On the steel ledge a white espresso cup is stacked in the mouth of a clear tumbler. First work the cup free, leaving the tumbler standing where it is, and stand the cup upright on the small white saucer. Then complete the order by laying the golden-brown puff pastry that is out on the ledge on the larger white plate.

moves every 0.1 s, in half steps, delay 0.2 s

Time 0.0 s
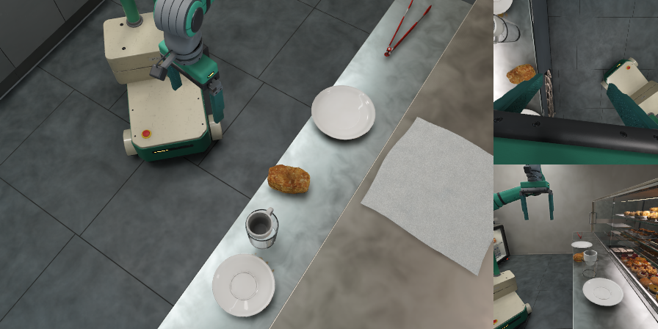C565 R463733400499600498427500568128e493680492

hold
R505504493497498501500
R512510481495494502495
R521520461488488504500
R530530443482482508496
R541538430477476510500
R544540423475474510496
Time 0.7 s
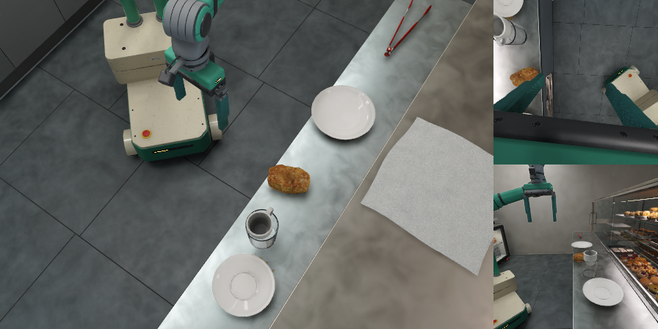C565 R469738390495599488419503559119e494685492

R548540420473474509500
R546540417472474511496
R548542418472474511500
R548542418473474509496
R548540418473474509500
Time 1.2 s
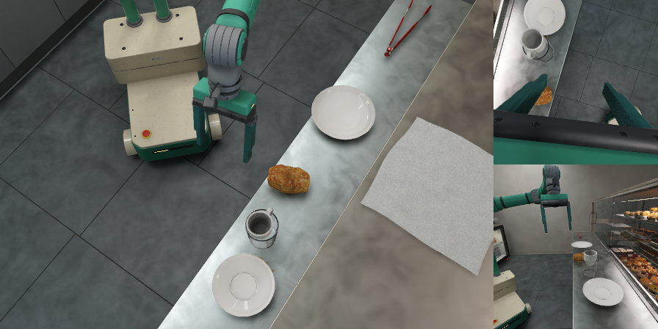C565 R482750368491593463407506536107e497700490

R548538418472472511497
R549538422472474511500
R545536427473476509500
R536528439478480507500
R524518458485486505500
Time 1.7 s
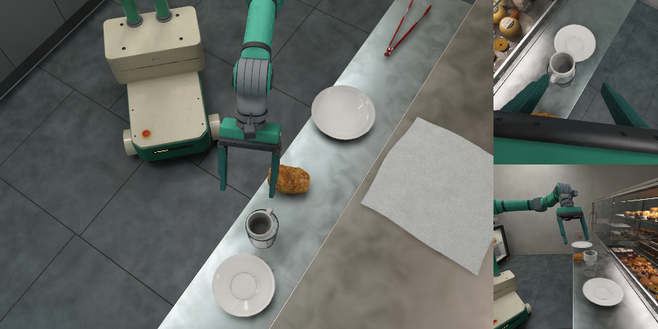C565 R493759349493582443401502514104e497715486

R515510478491492501500
R505504491
R501500498498498499500
hold
R500498500500500500495
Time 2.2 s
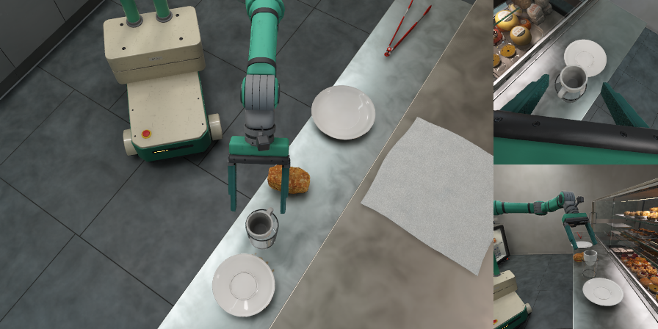C565 R497762343496577437400501507104e496719485

R501506492
R502516484498498499495
R504528474
R503536465497498497495
R503538465
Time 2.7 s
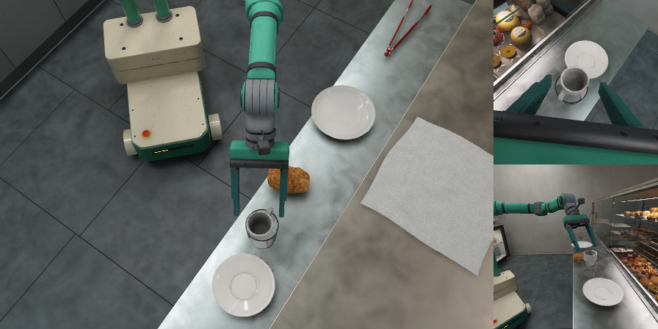C565 R498767339497577436400502506089e495721482

R502530473499498497495
R497518484
R497508492500500500500
hold
R500498500500500500495
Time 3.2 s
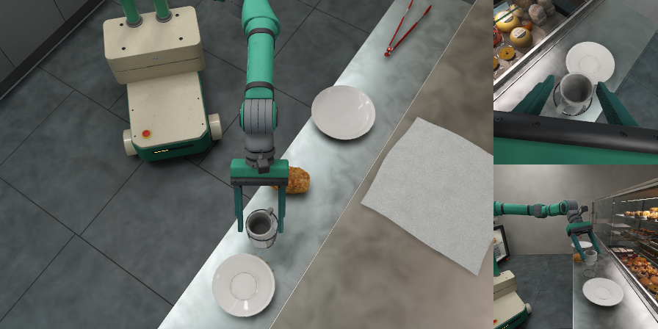C565 R498772334499576435400503505084e493724477

hold
R502500501500500500495
hold
R499500502500500500495
hold
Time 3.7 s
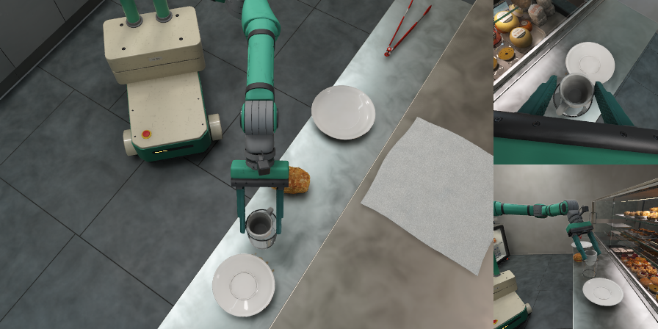C565 R498772334499576435400503505074e493724476

R502498501500500500495
R504500500
R504500500500500500495
hold
hold
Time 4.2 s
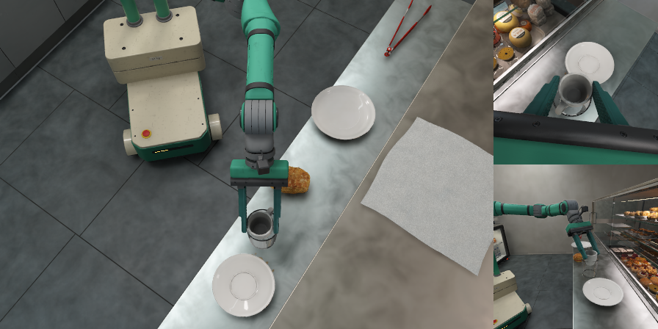C565 R498772334499576435400503506063e493724476

hold
R497500501500500500495
hold
hold
R496500499
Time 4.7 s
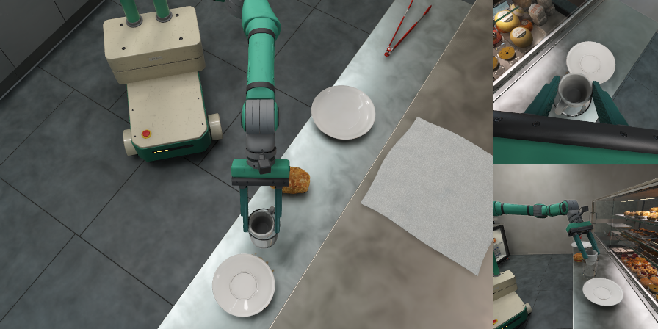C565 R499772334499576435400503505063e493724477

R495500496
hold
R500496500
R499488502
R502476501
R502466501
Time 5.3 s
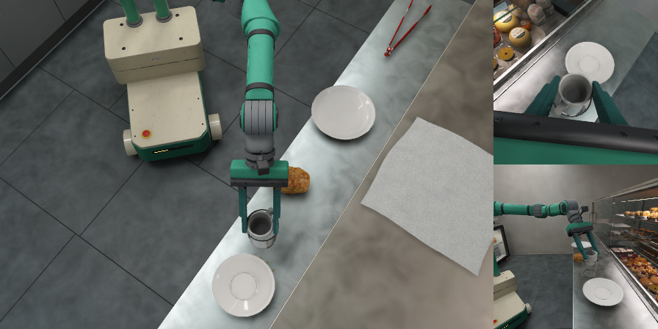C565 R498772334499576435400503506063e493724476

R502464501
R500466500
R500472500
R500484500
R500494500
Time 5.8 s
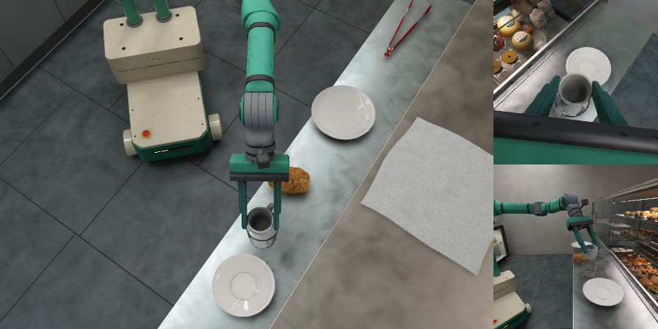C565 R498763334499576435400503506063e493719476

hold
hold
R496498488500496500500
R490496470500492500500
R482494451499486502500
R476494433499478502500
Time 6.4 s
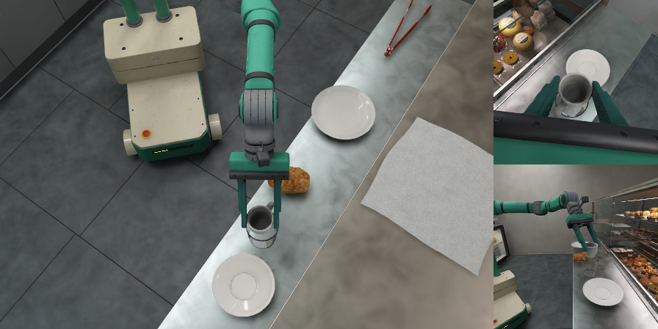C565 R497762331500576435400503503063e492718473

R471502418500474500500
R472512415500474500500
R479532426500476500500
R484552440500480500500
R487570461500488500500
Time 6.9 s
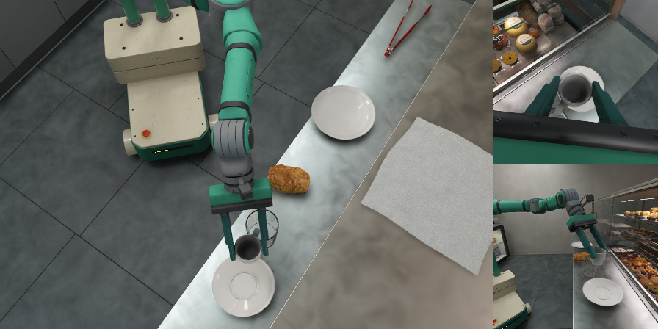C565 R490765310512577437402501482063e478715452

R493576478498492499500
R494578487
R493564491500498500500
R496548494
R498530499500500500500
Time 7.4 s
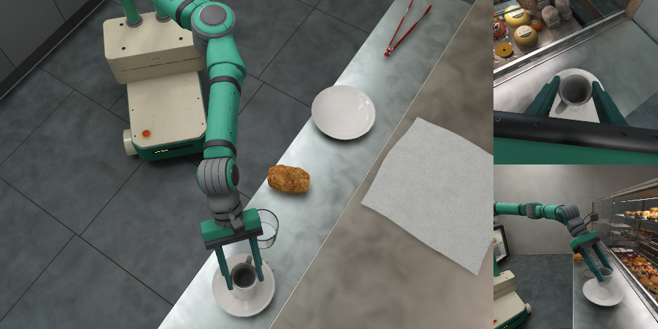C565 R488783304517577438403501475063e471725445

R499514502
R503504503
hold
R502504501
R500504500502500501530
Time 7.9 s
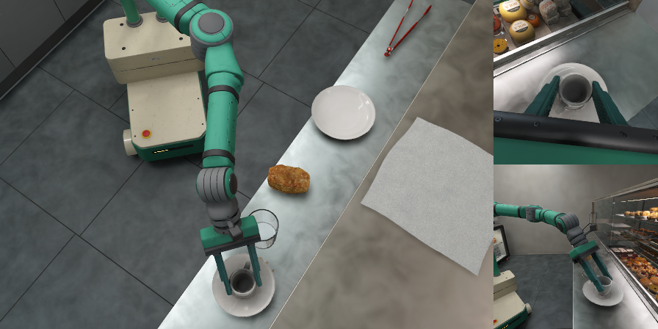C565 R488788303517576437403501474063e471727444

hold
hold
hold
hold
hold
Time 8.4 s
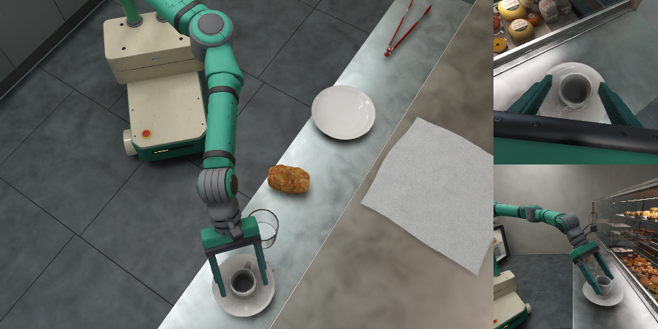C565 R488788303517577438403501474093e470727444

hold
R500484506
R497466514500498500500
R501442526500492500500
R502430539500486500500
R515428561500476500500
R526440578500468500500
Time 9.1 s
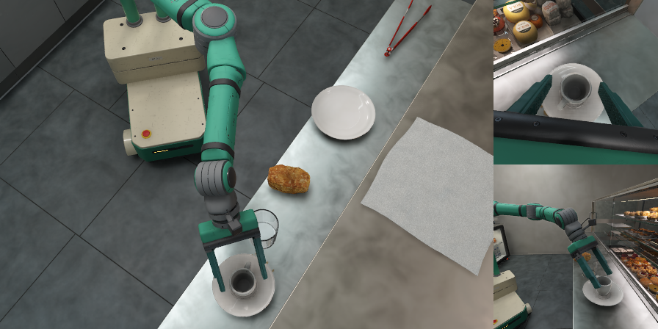C565 R488779308520576439405501470093e476720449

R533452587502464501500e540468554
R532464589502462501504
R534474592502462501500
R535484594500462500504
R536494597502462501500
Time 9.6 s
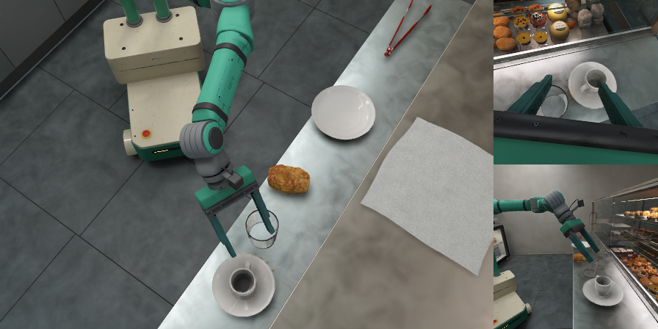C565 R495765330538576447418500442097e487711464

R535500599502462501503
R535502601502460501500
R533506600502460501500
R530518595502462501500
R528534590502462501500
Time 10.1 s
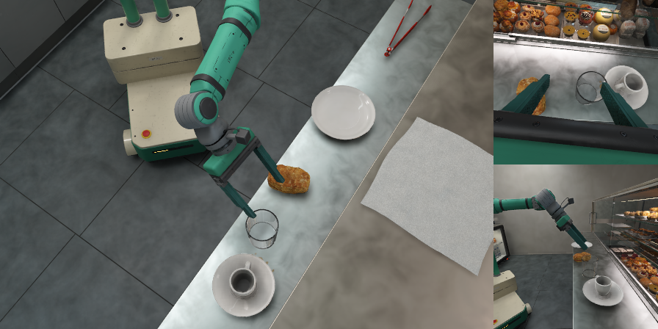C565 R504763357554576463444500417102e493709477

R525556576502464501500
R519570556502470501503
R512564537502478501500
R506542519502488501500
R500522506
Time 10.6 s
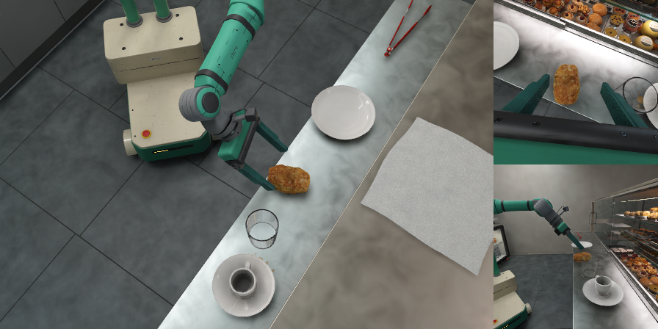C565 R511777377562576483473500404105e495716482

R500508500500498500500
hold
hold
R504508500500500500497
R511518498500500500496
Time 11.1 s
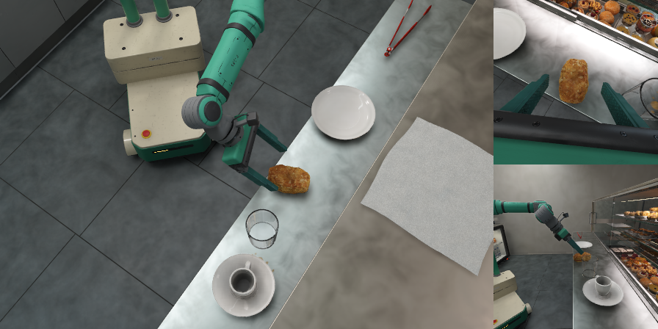C565 R511780378562577484476500403105e495718482

R521532495
R527542495500502500497
R527546495
R527542495500500500497
R522532493
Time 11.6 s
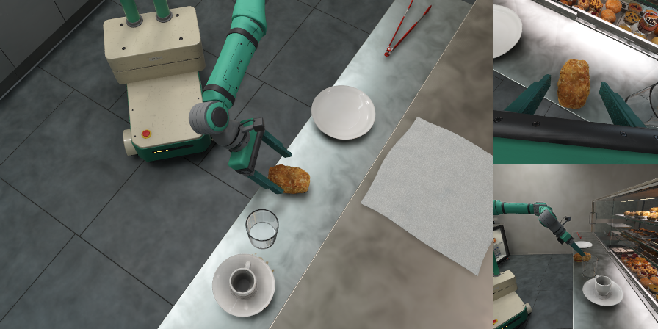C565 R516788377562577484475500403098e495723482

R517522496500500500497
R508510497
R503504499500500500497
R500500500
R500500500500500500497
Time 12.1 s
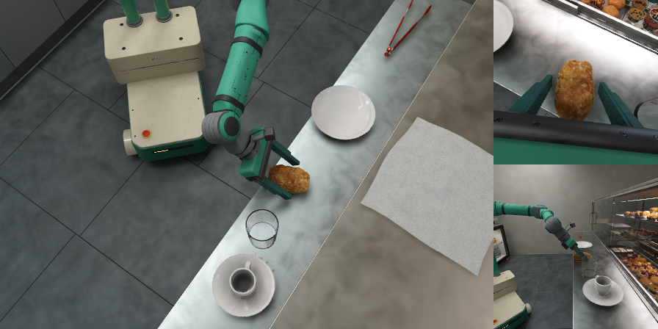C565 R521795376562577484476500403089e494726481

hold
R500498500500500500497
hold
R500500500500500500497
hold
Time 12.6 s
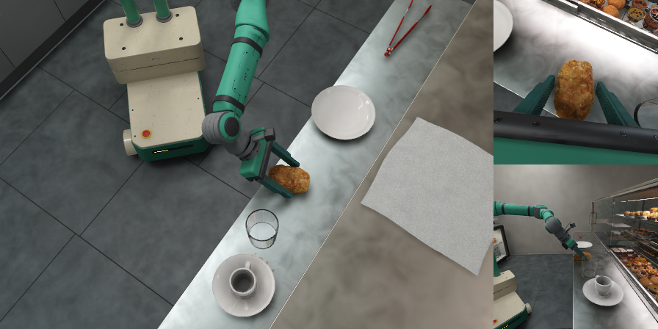C565 R521795376562577484476500403083e494726481

R500500500501500498497
hold
R500500500500500500497
hold
hold
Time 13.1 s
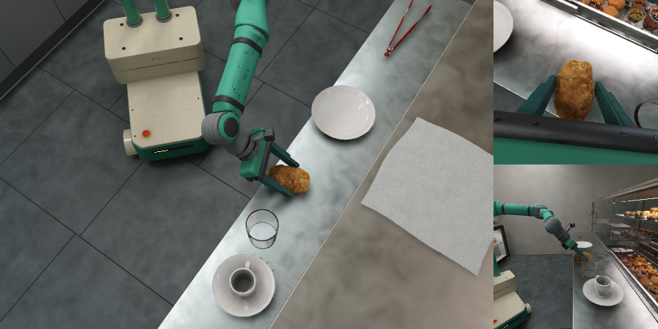C565 R521795376562577485476500403075e494726481

hold
R500488500500500500497
R500476500500500500496
R501460503
R504452506
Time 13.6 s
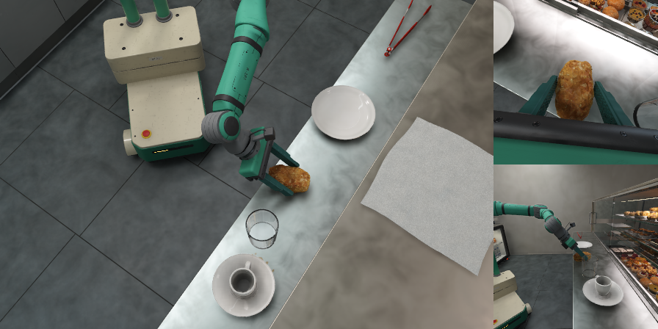C565 R521792376562577485475500403072e495724481

R506458507
R504472506
R502486505
hold
hold
